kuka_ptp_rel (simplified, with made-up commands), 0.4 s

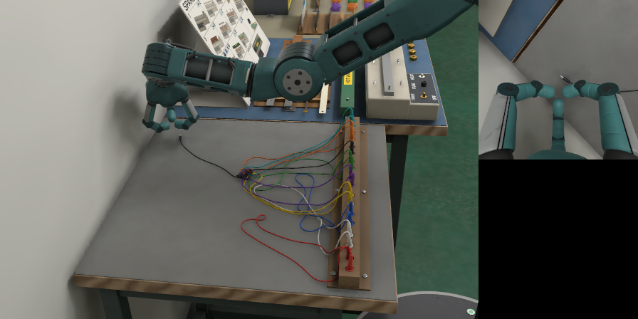R joints 1 50 50 -51 -82 -109, 663 -130 36, 7 -23 -97, -27 93 -24, 13, tips 0 -15 136, 13 8 136, -13 7 136. Torso joints 588. Base. Camera 290 979 677, 17 -82 -54, -99 -16 -6

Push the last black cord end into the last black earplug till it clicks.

PTP_REL {A1 0.33, A2 -2.41, A3 0.54, A4 -0.37, A5 0.68, A6 1.89}
GRIP(13.7)
